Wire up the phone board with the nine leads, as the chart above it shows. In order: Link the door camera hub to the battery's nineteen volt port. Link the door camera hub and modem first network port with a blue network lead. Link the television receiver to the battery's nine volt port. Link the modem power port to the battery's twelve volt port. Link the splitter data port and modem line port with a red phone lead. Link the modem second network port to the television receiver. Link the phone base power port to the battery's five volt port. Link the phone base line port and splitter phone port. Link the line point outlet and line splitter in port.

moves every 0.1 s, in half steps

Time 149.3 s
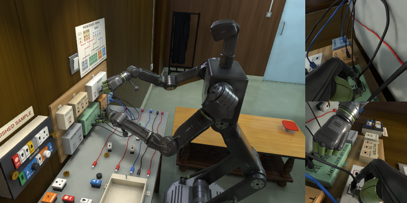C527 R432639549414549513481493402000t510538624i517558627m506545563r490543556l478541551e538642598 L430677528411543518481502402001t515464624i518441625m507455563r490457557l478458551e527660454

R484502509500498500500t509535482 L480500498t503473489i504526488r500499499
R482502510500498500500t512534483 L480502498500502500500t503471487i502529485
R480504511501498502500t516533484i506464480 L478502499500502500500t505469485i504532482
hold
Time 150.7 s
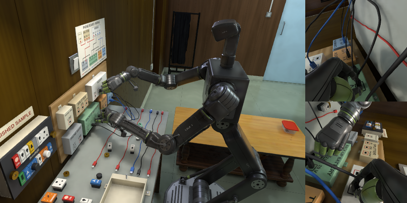C527 R431639550414549511484493402000t504539622i518556626m506545563r490543556l478541551e537641598 L429677528412543520479502402000t515463623i517441625m507455563r490457556l478458551e525659454

R491500505t513521492i503475488 L491500499500500500500t503481493i503522491
R493498504t513519494i503478490 L494498500t503483494i503520492
R497498503t512517495i502480492 L497498499t503485495i503518493
R499498503t510513497i502485495 L497498499t502489497i502513496
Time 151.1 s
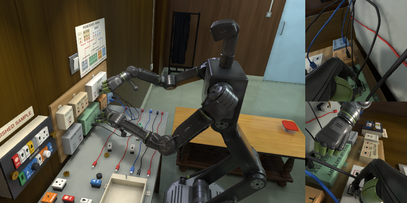C527 R432639549414549511483493402000t504537623i516555626m506545563r490543556l478541551e537642599 L429677528412543521478502402001t515464624i516441625m507456563r490457556l478458550e526659453

Rt503506499i501495499 L497498499t501496499i501505499
Rt499500500i499501500 Lt500501500i500499500
Rt499498499i499503499 Lt500503500i500497500
Rt500496499i500505499 L498498501t500505500i500496500
